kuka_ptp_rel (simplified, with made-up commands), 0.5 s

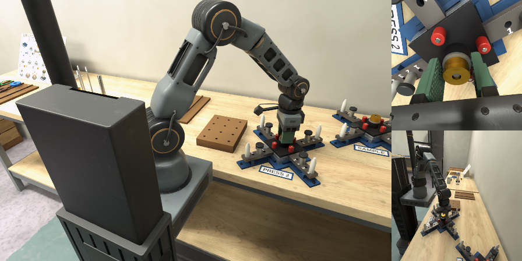R joints 43 26 109 0 44 -157, 375 -297 942, 0 -1 -100, 91 41 0, 39. Torso joints 515. Base. Camera -430 -374 1465, 74 40 -54, 45 -89 -5

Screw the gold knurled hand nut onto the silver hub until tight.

PTP_REL {A1 0.09, A2 -0.07, A3 0.01, A4 0.14, A5 0.04, A6 -1.76}
GRIP(22.6)
